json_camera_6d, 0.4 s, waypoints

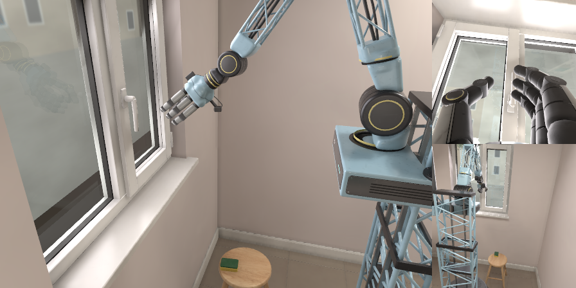R -151 -118 1129, -74 50 45, -23 43 -87, 38, tips 0 -33 176, 30 28 178, 0 28 178, -30 28 178. Camera 1773, 0 -91 -41
{"arm": {"position": [-0.151, -0.118, 1.129], "rotation": [0.630, 0.750, 0.201, -0.235, 0.431, -0.871], "gripper": 0.038, "thumb": [0.000, -0.033, 0.176], "index": [0.030, 0.028, 0.178], "middle": [0.000, 0.028, 0.178], "ring": [-0.030, 0.028, 0.178]}}

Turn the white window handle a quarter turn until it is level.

{"arm": {"position": [-0.204, -0.086, 1.119], "rotation": [0.359, 0.886, 0.293, -0.270, 0.399, -0.876], "gripper": 0.034, "thumb": [0.000, -0.031, 0.175], "index": [0.030, 0.028, 0.178], "middle": [0.000, 0.028, 0.178], "ring": [-0.030, 0.028, 0.178]}}
